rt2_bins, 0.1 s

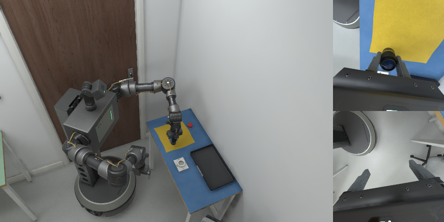R 440 -146 916, 0 0 -100, 99 10 0, 110. L 544 236 864, -1 0 -100, 72 70 -1, 40. Base. Camera 828 -904 2597, -19 61 -77, 94 35 5

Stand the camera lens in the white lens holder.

0 128 128 128 128 128 128 0 140 113 128 128 128 128 255 128 128 128
